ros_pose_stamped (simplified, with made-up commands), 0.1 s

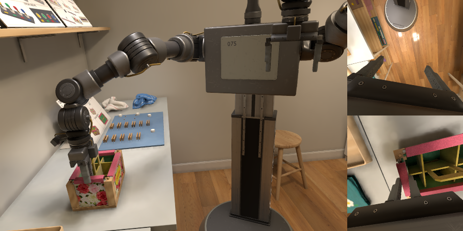R 630 -427 127, -1 0 -100, -89 -46 0, 20. L 356 150 439, 0 0 -100, 0 100 0, 110. Base. Camera 1134 149 576, -84 -41 -34, -41 91 -8
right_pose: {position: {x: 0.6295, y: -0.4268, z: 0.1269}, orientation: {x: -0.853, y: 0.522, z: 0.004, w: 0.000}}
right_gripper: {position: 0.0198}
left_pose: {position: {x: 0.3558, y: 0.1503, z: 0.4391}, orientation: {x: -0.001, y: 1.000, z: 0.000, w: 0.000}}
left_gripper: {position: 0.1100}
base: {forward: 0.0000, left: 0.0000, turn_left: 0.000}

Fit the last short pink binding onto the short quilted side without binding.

right_pose: {position: {x: 0.6297, y: -0.4269, z: 0.1177}, orientation: {x: -0.853, y: 0.522, z: 0.005, w: 0.000}}
right_gripper: {position: 0.0000}
left_pose: {position: {x: 0.3562, y: 0.1503, z: 0.4390}, orientation: {x: -0.001, y: 1.000, z: 0.000, w: 0.000}}
